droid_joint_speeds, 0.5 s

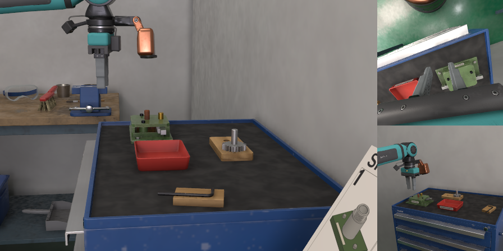R joints 12 -4 89 0 95 2, 592 -109 1107, 0 0 -100, 24 97 0, 35. Camera 494 -1310 1277, 25 94 -23, 97 -25 1

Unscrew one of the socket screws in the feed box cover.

[0.00, 0.09, -0.08, 0.01, -0.01, 1.58, 0.85]
